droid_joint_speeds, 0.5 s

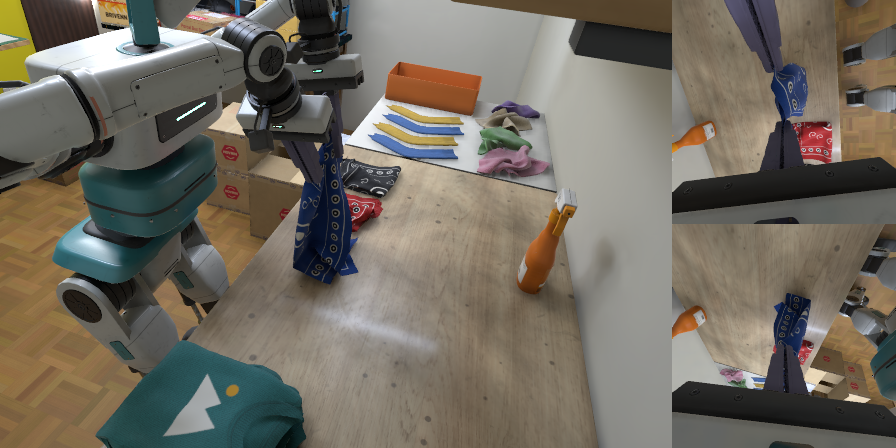R joints 126 49 -100 111 -57 67 -28, 426 -82 1105, 17 50 -85, -99 5 -16, 3. L joints 130 18 -99 97 115 -86 -17, 432 27 1102, 24 -1 -97, -97 5 -24, 2. Torso joints 327. Base. Camera 616 -699 1466, -18 79 -58, 96 28 9

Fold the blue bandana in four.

[-0.13, 0.12, -0.06, 0.33, 0.02, -0.10, 0.19, 0.98, -0.10, 0.06, -0.02, 0.35, 0.09, 0.11, 0.25, 0.99, 0.000, 0.000, 0.000, 0.000]
